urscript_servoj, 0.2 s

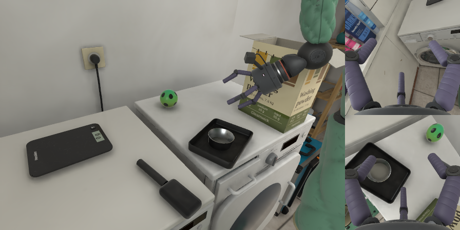R joints 126 -6 55 125 109 64 -58, 21 -476 149, 49 -59 -64, -16 -78 60, 102. L joints 15 15 38 112 98 53 3, 480 43 261, 47 -84 -29, -88 -48 -5, 102. Torso joints 361. Camera 513 -99 429, -50 -70 -51, -83 56 4
servoj([2.1976, -0.1094, 0.9553, 2.1796, 1.8979, 1.1231, -1.0195]) # right
rq_move(1) # right
servoj([0.2699, 0.2593, 0.6700, 1.9502, 1.7153, 0.9217, 0.0607]) # left
rq_move(0) # left
set_torso([0.361])

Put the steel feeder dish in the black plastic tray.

halt
